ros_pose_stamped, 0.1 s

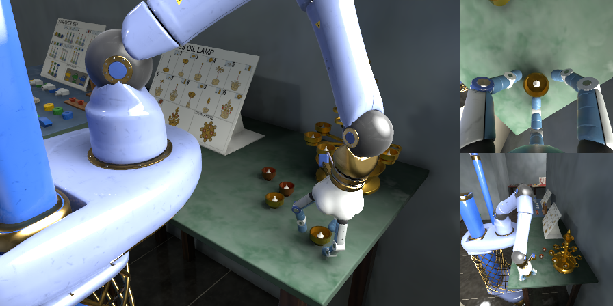R 237 -331 25, 12 26 -96, 29 -93 -21, 56, tips 0 -36 146, 31 18 146, -31 18 146. Base. Camera -351 -556 500, 71 55 -44, 61 -79 0
pose: {position: {x: 0.2366, y: -0.3309, z: 0.0248}, orientation: {x: -0.980, y: -0.139, z: -0.076, w: 0.120}}
gripper: {position: 0.0559}
thumb: {thumb_x: 0.0000, thumb_y: -0.0356, thumb_z: 0.1464}
index: {index_x: 0.0310, index_y: 0.0182, index_z: 0.1464}
middle: {middle_x: -0.0314, middle_y: 0.0181, middle_z: 0.1461}
base: {forward: 0.0000, left: 0.0000, turn_left: 0.000}

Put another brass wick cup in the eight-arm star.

gripper: {position: 0.0474}
thumb: {thumb_x: 0.0000, thumb_y: -0.0307, thumb_z: 0.1464}
index: {index_x: 0.0270, index_y: 0.0153, index_z: 0.1464}
middle: {middle_x: -0.0290, middle_y: 0.0166, middle_z: 0.1461}
